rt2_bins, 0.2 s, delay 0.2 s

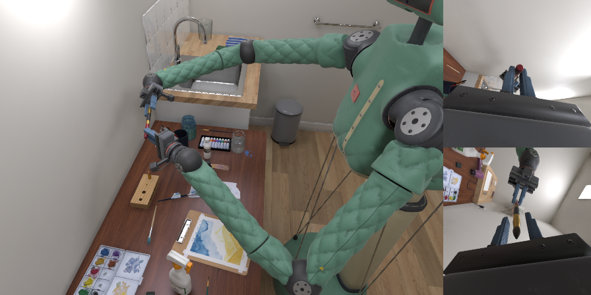R 892 -136 451, -11 99 -1, -58 -5 81, 34. L 874 2 449, 74 -67 1, 0 1 100, 12. Base. Camera 635 842 1130, -2 -75 -66, -100 1 2

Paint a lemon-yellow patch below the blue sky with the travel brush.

0 128 105 128 128 128 128 155 128 128 128 128 128 128 255 128 128 128
